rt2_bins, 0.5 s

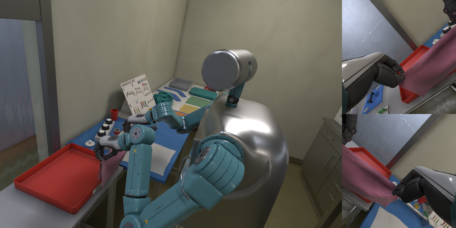R 442 -109 205, 24 0 -97, 97 -1 24, 0, tips 11 48 119, 20 39 121, 5 62 124. L 443 93 204, 24 0 -97, -97 0 -24, 0, tips 19 -45 121, 24 -60 125, 4 -54 124. Base. Camera 96 646 724, 19 -89 -41, -94 -29 17

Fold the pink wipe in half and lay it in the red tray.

0 128 128 128 128 128 128 255 128 128 128 128 128 128 128 128 128 128 128 128 128 128 128 255 128 128 128 128 128 128 128 128 128 168 197 128
